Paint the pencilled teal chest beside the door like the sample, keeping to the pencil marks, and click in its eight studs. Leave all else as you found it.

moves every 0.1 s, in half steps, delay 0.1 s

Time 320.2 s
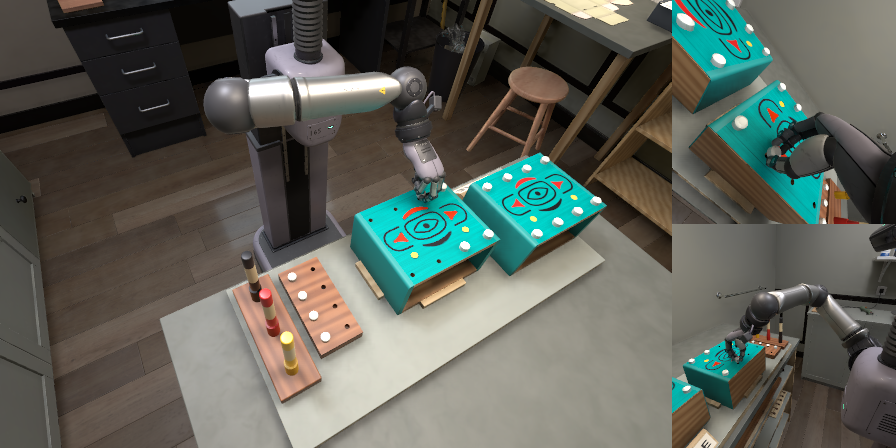C554 R550635374499600500550500414011t513528605i520551605m506551605r492535549e463592378

R501514502
hold
hold
hold
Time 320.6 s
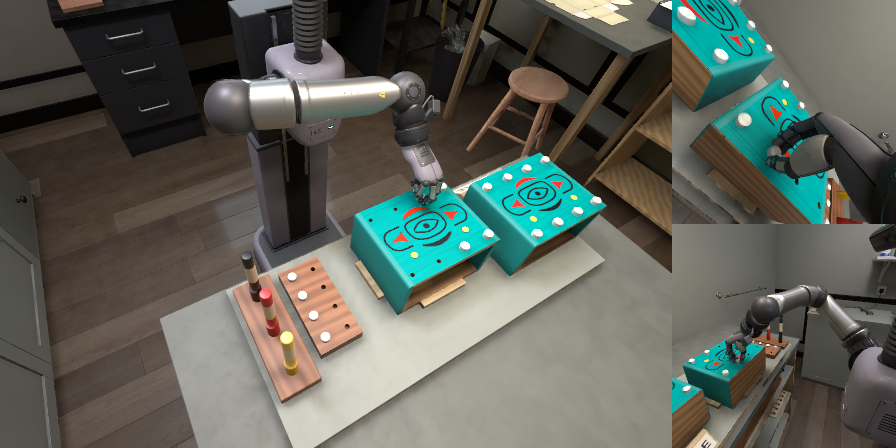C554 R550637374499600500550501413011t513528605i520551605m506551605r492535549e464593378

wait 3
R500502500
hold
Rm499497499r500501499
hold
hold
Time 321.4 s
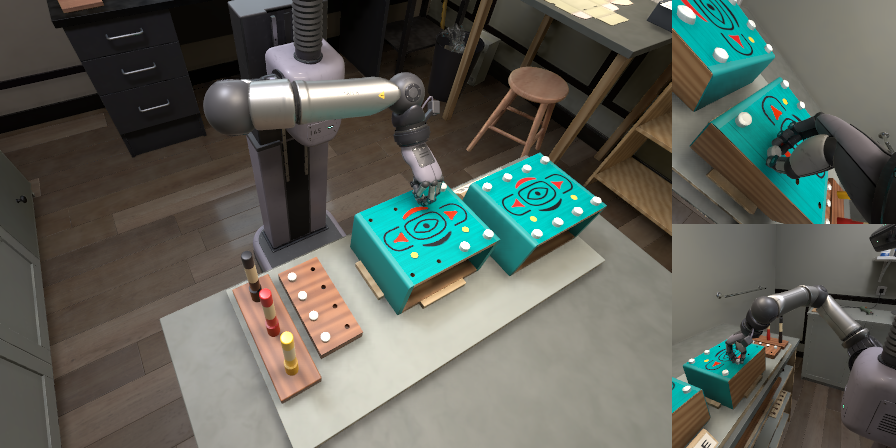C554 R550638374500600500550500413011t513528605i520551605m505551605r492535549e463593378

Rt500504499i499498500m500498500
Rt500499500i500499500m501500500r500499501
Rt500498500i500501500m501501500
Rt500497500i500503500m500503500
R501502502t500497500i500504500m500504500
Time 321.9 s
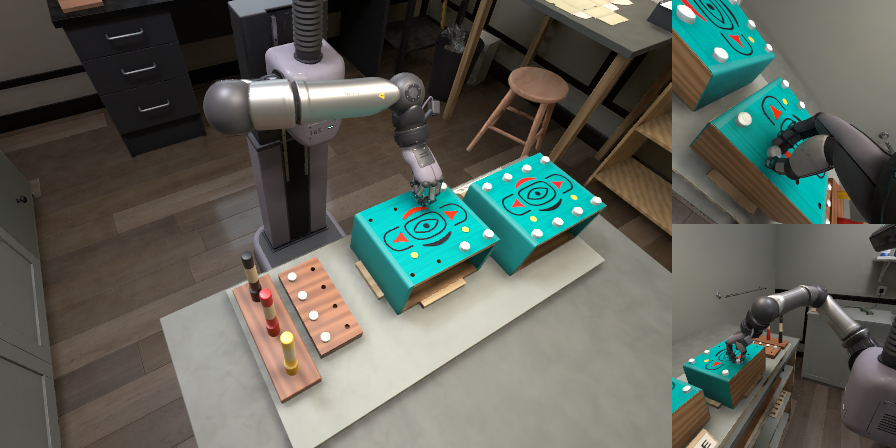C554 R550638374500600500550500413014t513526605i520552605m506551605r492535549e463593378

hold
Ri500501500m500501500
Rt500498500
R501492502t500498500
R501476502t500497500
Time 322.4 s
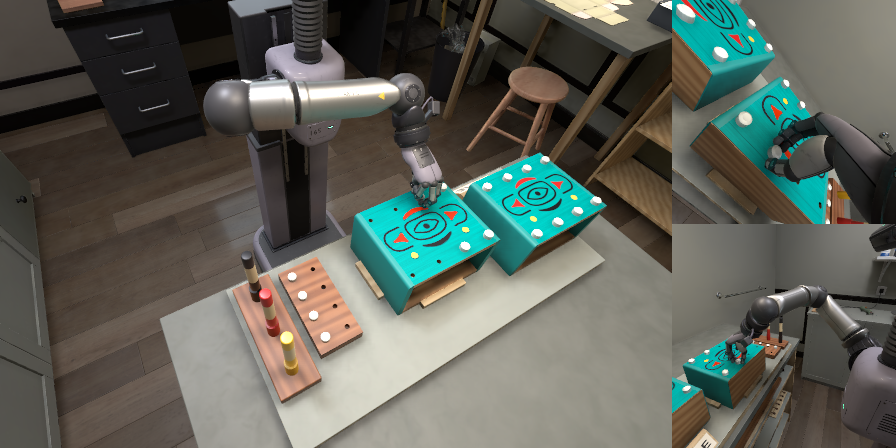C554 R550638374499600500550501413018t513524605i520555605m505555605r492535549e463593378

R495464496t500495500i500503500m500503500r500499502
R484464486t500497500i500502500r500499504
R464472464t500499500r500499505e461508493
R441480438t500501500r500500504e437520485
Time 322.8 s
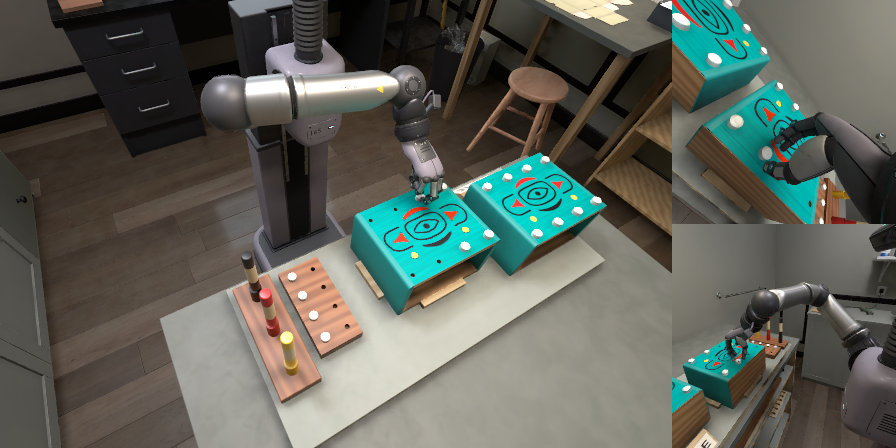C554 R549634373499600500550501414024t512520605i520557606m505557605r492534551e462592378

R421488417e417530483
R411490404r500500502e409534485
R406492400e408536491
R405494399e414536497
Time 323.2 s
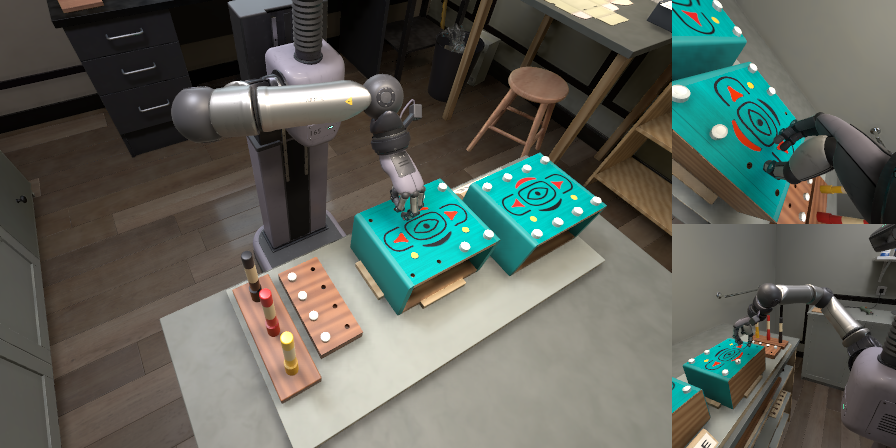C554 R536631359500600500550500414024t512521605i520557606m505557606r492534555e451596376

R402494398e418538501
R402494398e427538503
R402492398e435536505
R405494399e445534506
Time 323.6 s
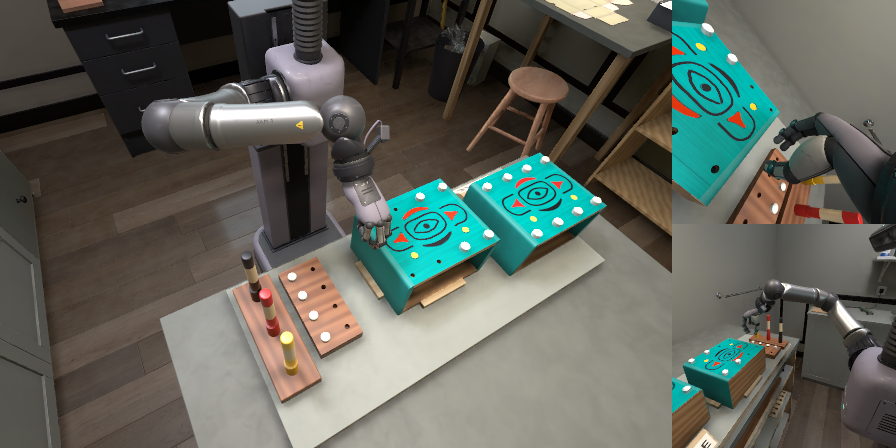C554 R520630342500600500550500414024t512521605i520557606m505557606r492534556e437602376

R410502403
R414514409
R427542423
R444574443
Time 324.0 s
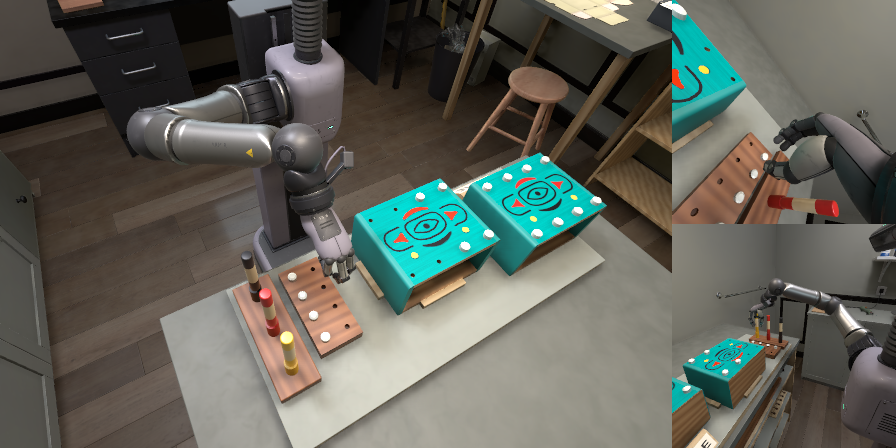C554 R505631326500600501550501414024t512521605i520557606m505557606r492534556e428607377

R464598464
R479602478
R489590490
R495568496e487530498
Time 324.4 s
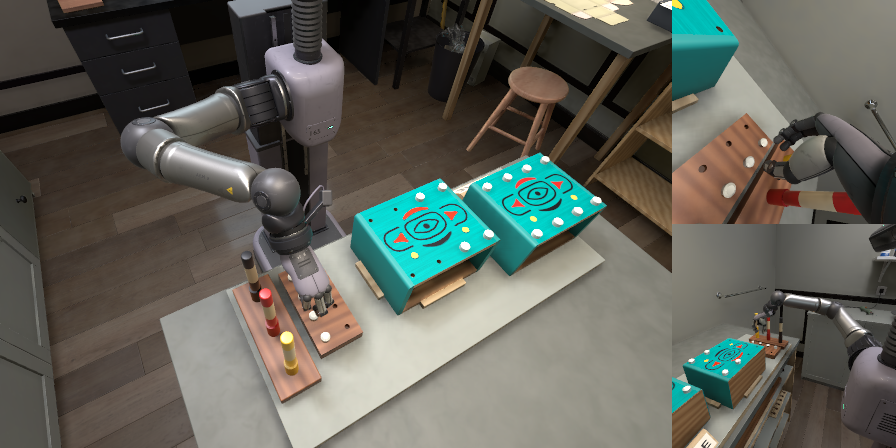C554 R498646319499600500550501413024t512521605i520557606m505557606r492534556e423613377

R498546501
hold
R501510502
hold
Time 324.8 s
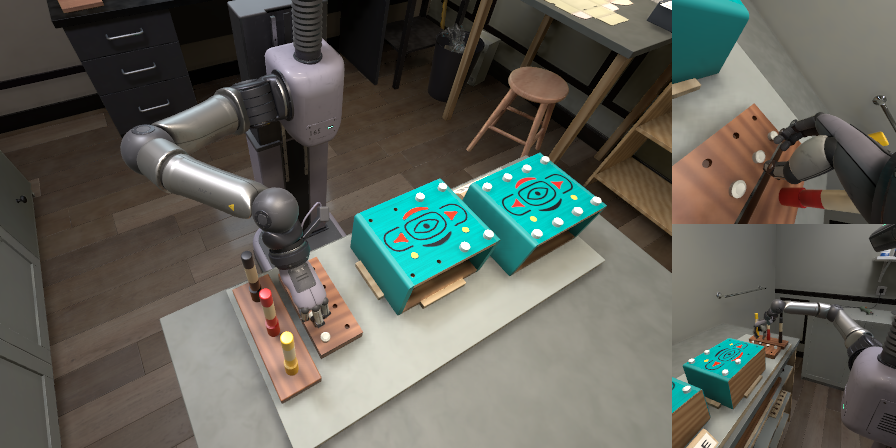C554 R498654318499600500550500413024t512521605i520557606m505557606r492534556e422617377

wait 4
R501496502
hold
R502496503
hold
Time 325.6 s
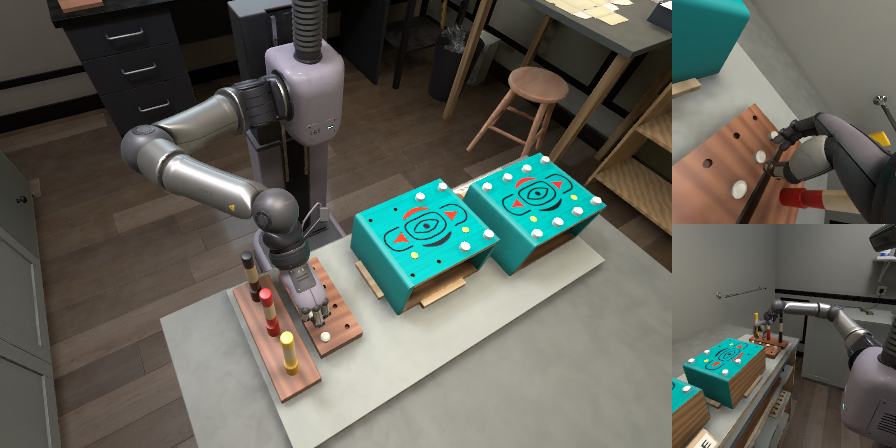C554 R498654319499600500550500413024t512521605i520557606m505557606r492534556e422617377

hold
R501498502
hold
R501500502
R501510502
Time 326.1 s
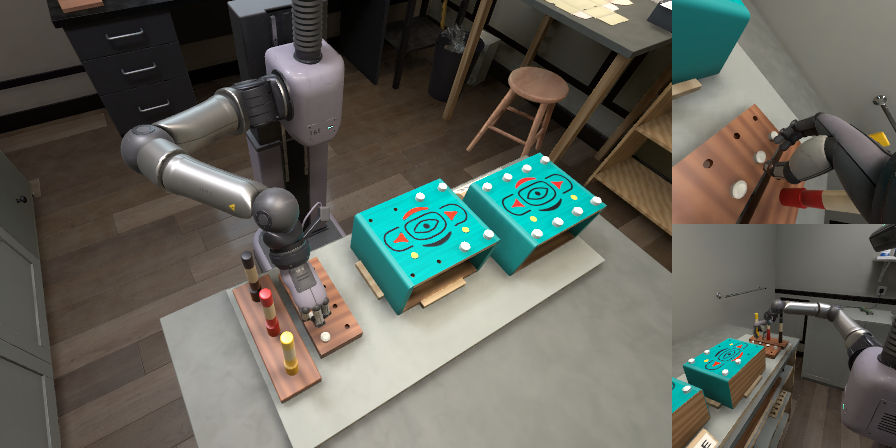C554 R498654319499600500550500413024t512521605i520557606m505557606r492534556e422617377

R502522503
R502532503
R502538503
R501534502
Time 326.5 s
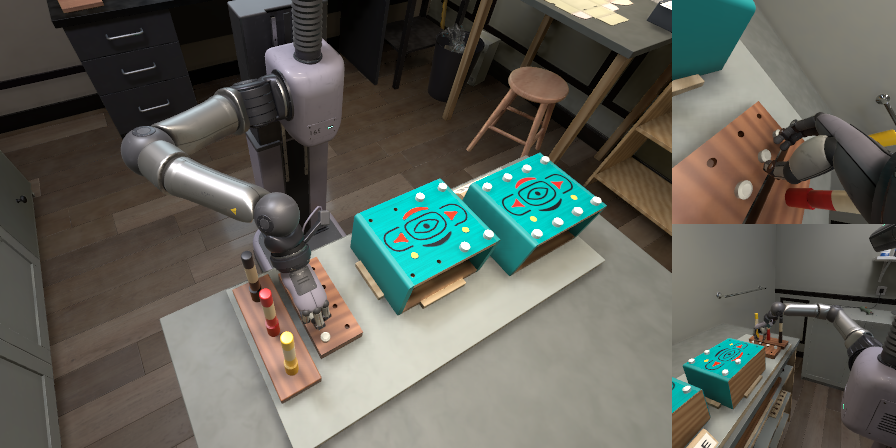C554 R498657319499600500550500413024t512521605i520557606m505557606r492534556e421618377

R501530502t500505500i500495500m500495500
R501520502t500506500i500494500m500494500
R501512502t500506500i500494500m500494500
R501506502t500506500i500494500m500494500
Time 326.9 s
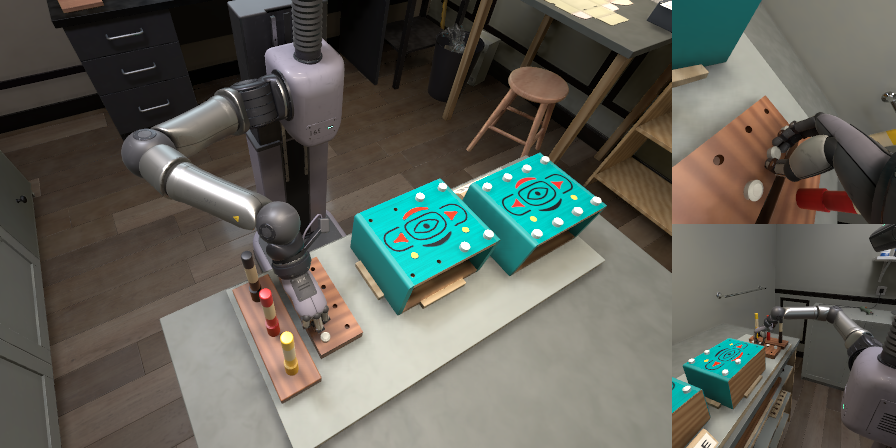C554 R498662319500600500550500413015t512525605i520553606m505553606r492534556e421619377

Rt500506500i500494500m500494500
Rt501504499i499498499m500498499
R501504502t501508497i499497498m500497498r500500498
R501492502t501509497
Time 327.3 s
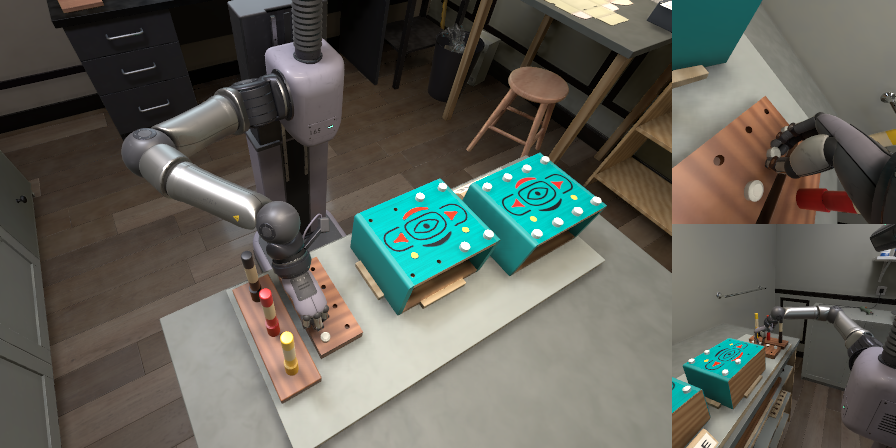C554 R498662319500600500550500413012t512526605i520550606m506550606r492534556e421619377

R501476502t501511497i499495499m499495498r500500497
R505450501
R509426504r500500498
R513398506
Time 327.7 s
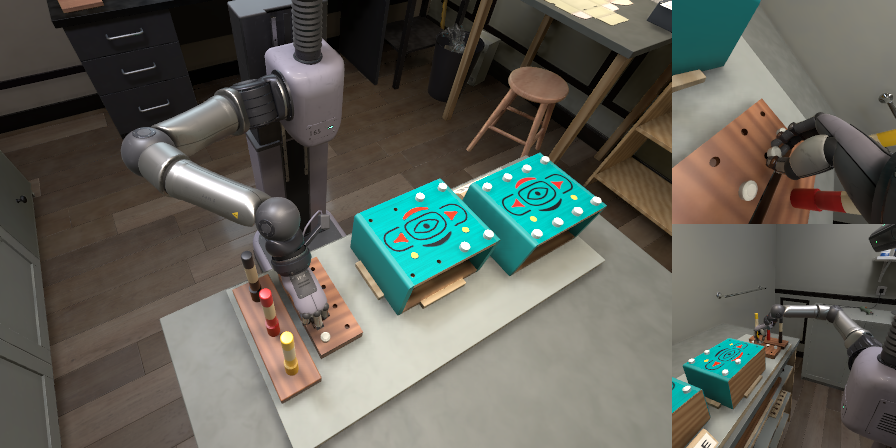C554 R498658319500600500550500413010t512527605i520550606m505550606r492534553e421618377

R519378507r500500498e526464496
R531372512
R549380519r500500498
R578408527
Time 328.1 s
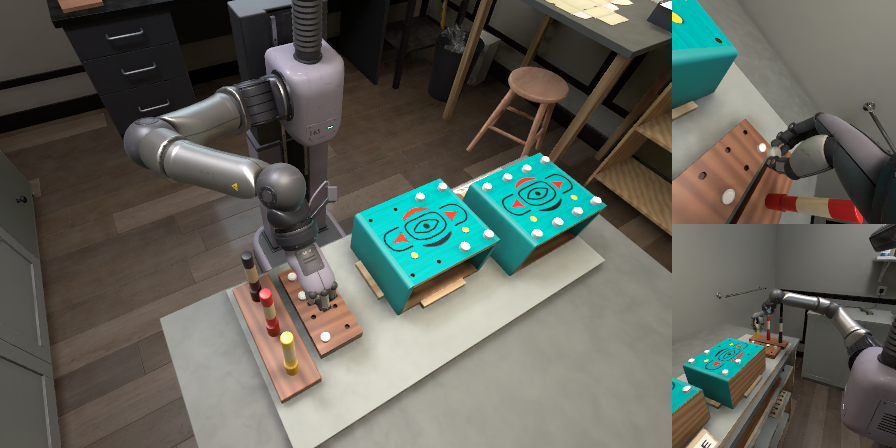C554 R501641319500600500550500413010t512527605i520550606m505550606r492534551e425613376

R605440537
R624470542i499494498r500501499
R633488545e599468486
R639498547e606476489
